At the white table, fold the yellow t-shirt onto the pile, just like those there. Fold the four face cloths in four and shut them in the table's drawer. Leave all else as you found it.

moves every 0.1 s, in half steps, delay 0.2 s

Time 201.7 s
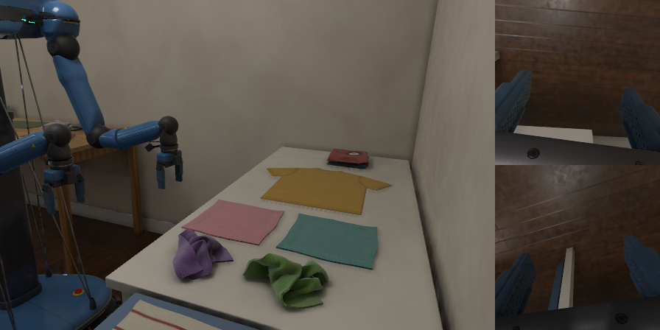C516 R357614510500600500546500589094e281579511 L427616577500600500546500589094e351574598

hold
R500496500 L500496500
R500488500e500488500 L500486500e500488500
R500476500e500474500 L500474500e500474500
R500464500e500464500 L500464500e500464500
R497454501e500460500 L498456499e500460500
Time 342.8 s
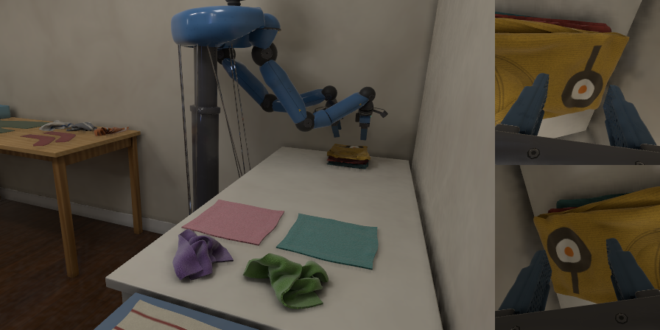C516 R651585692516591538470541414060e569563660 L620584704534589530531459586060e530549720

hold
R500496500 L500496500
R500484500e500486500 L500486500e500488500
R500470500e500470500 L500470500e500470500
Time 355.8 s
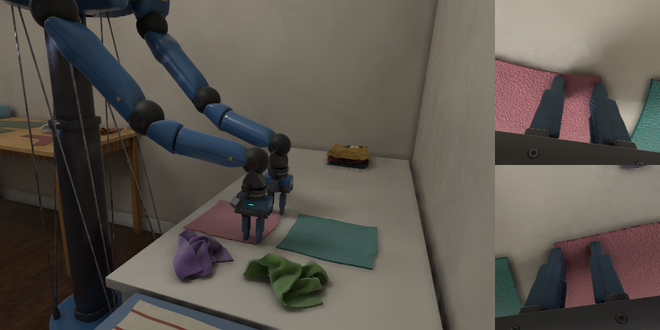C516 R507620474500600501407500536028e432537488 L527620523500600500593500464029e465531563

R498508499
hold
hold
hold
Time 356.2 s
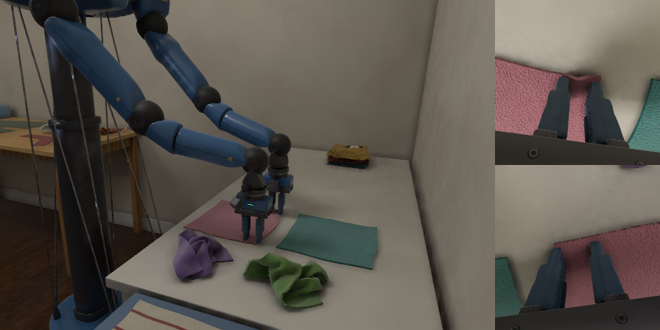C516 R507620474500600501407500536028e432537488 L527620523500600500593500464020e465531563

R500508500
R500506500500500500491 L500508500500500500490
L500508500500500500490
R498508499 L500506500500500500490
hold
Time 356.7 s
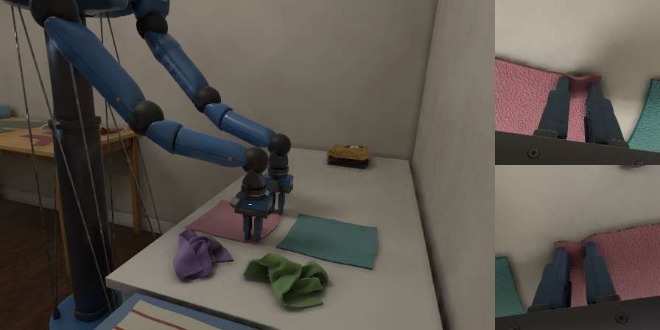C516 R506620475500600501407500536019e432537488 L527620523500600500593500464020e465531563

hold
L499508502502500501494
R498508499499500502494 L499506502500500500494
R498508499499500502494 L499506502500500500494
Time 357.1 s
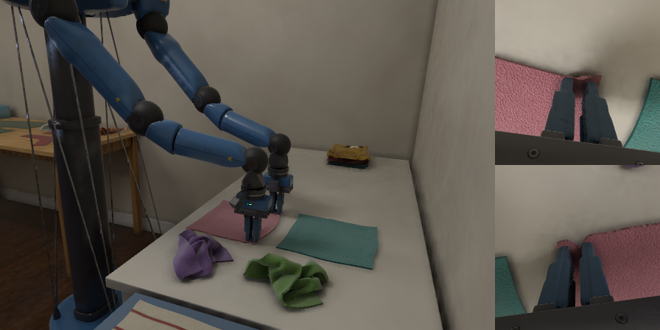C516 R506620475501600501407500536012e432537488 L527620523501600500593500464012e465531563

L501508503500500500495
hold
L499506502
R499508497500500500490
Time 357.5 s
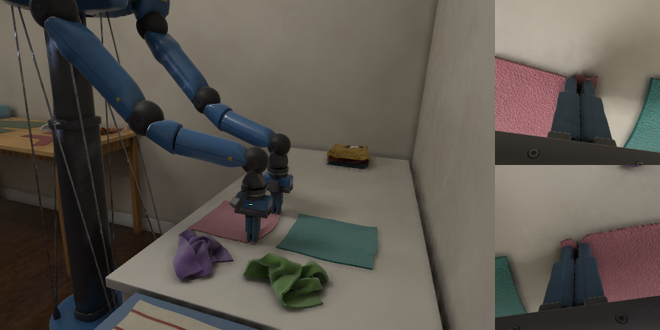C516 R506620475500600501407500536006e432537488 L527620523501600500593499464004e465532564

hold
hold
R496508498499500502500
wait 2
R496500498498500499500 L498500504
R496492498496500498500 L498492504501500498500
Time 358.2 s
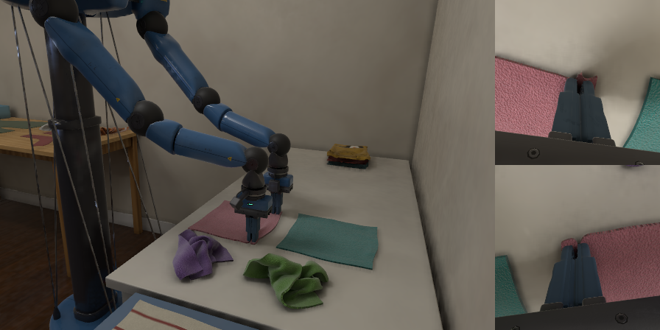C516 R507620475501600501407500536004e432537488 L527620523501600500593499464004e465532564

R496486498497500497500 L498486504499500497500
R496482500497500497500 L496480505500498496500
R494480499495502496500 L496480505498498495490
R496482500495502496500 L497484503
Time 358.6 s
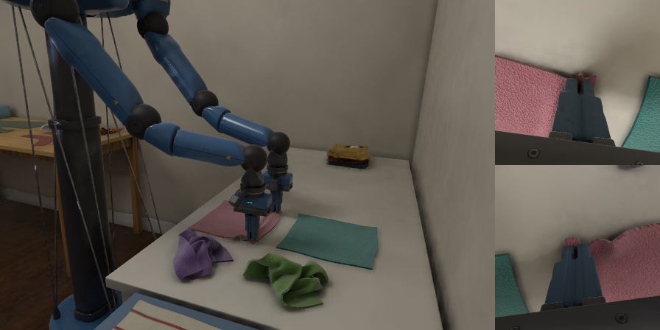C516 R506618475503600500407503536004e427541489 L527618523502600499593498464004e461537566

R497490501 L499490502501500498500
hold
hold
hold
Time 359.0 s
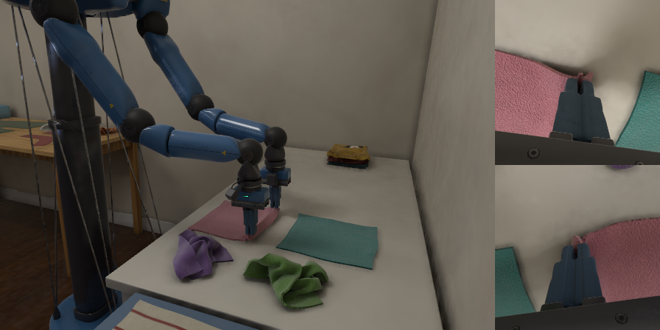C516 R505615475505600498407505536004e425542490 L526615523504600499593495465003e459539567

L499498502
hold
hold
hold
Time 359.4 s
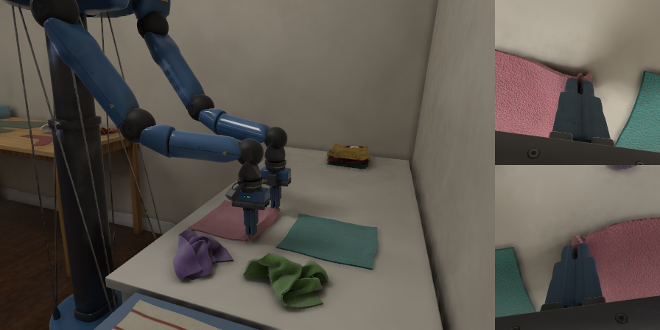C516 R506615475505600498407505536004e425542489 L526615523504600499593495465003e459539567

R496478498496498489500 L497478501494502489500
R493456501493498477500 L494456504491502476500
R481450507489498475500 L480450510492500474500
R473450512490500478500 L472450513490500478500
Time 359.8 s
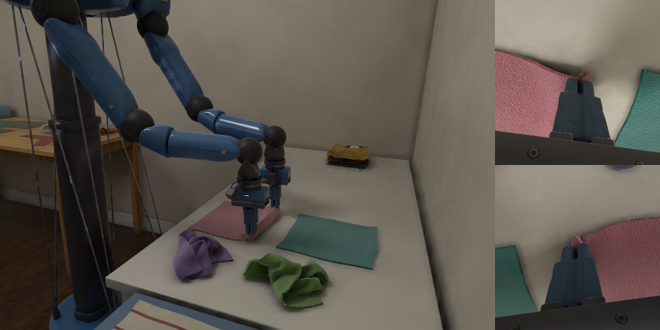C516 R505612475510599496407511536003e418547491 L526612523510599496593489464003e452544571

R465454513492500479500 L466456515492500479500
R461462513491500481500 L463462518494500480500
R458470516491500481500 L456468519493500481500
R454474518491500481500 L451474521493500481500
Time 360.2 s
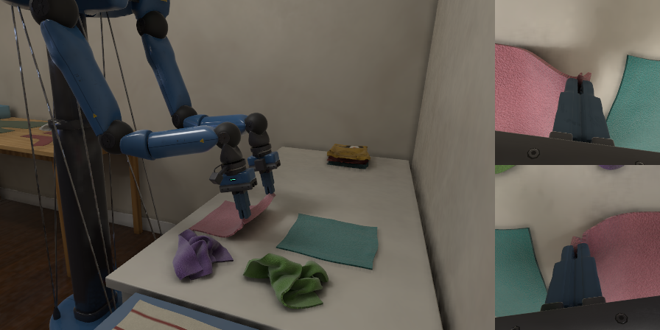C516 R499601477527596490411529534003e402554494 L520601526527596489589471465003e437553580

R447480520491500481500 L447480524494500480500
R443486522491500481500 L444486527492500479500
R444494521493500481500 L444496527493500481500
R446502521493500481500 L444504527493500481500
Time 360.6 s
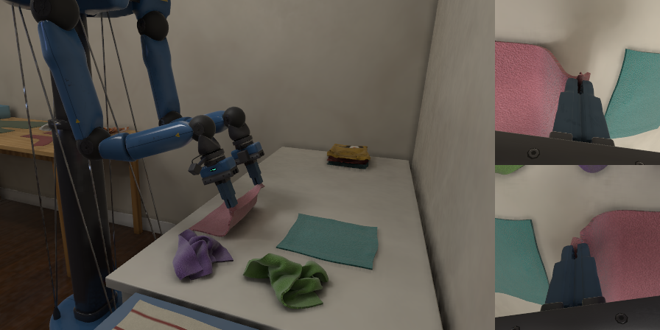C516 R489596482541590484416544532003e384559498 L509596531541590484584456467003e421558591

R449512520491500481500 L447512524493500481500
R450518519491500482500 L452518524493498481500
R453524516492500483500 L455524521493498481500
R458528514493502481500 L458530520493500481500
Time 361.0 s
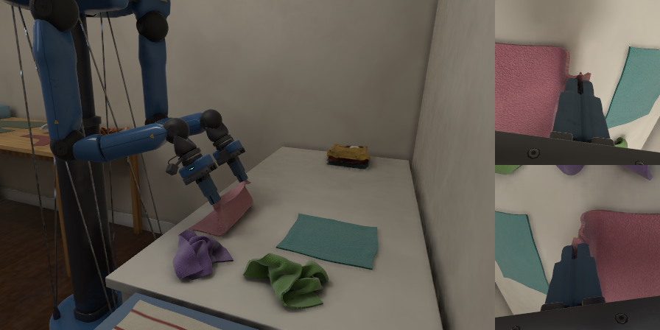C516 R477597486553582480423557529003e364559498 L497597536553582479577443470003e406559604

R465536513493502481500 L466536517493500481500
R473540510492500483500 L474542514495500482500
R480542504492500483500 L482546511495500482500
R488542503492500483500 L488544508495500482500
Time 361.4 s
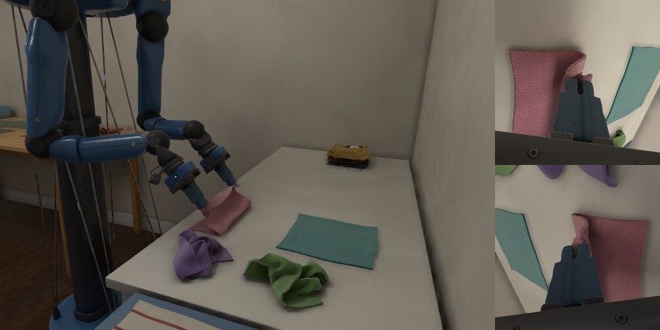C516 R469604490564573476432568526003e351557496 L488604540563573475568432474003e397557614

R493526501496500489500 L493528506496500489500
L497510503
hold
hold
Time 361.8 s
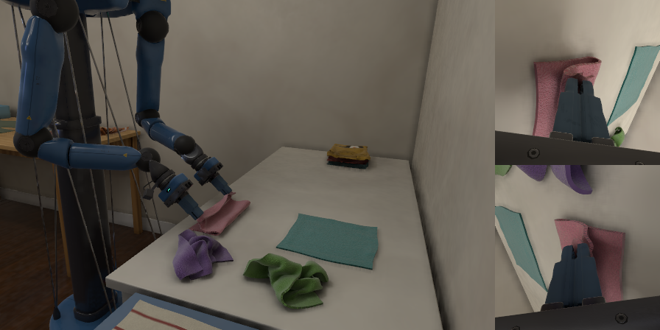C516 R467610491570566474438575523003e348556495 L486611541570566472561425476003e396556618

R494506499494502489500 L500506504497498488500
R490510502489502477500 L497508507493496477500
R488510503487502472500 L492510507491498472500
R488508503488502473521 L492508507490498473521
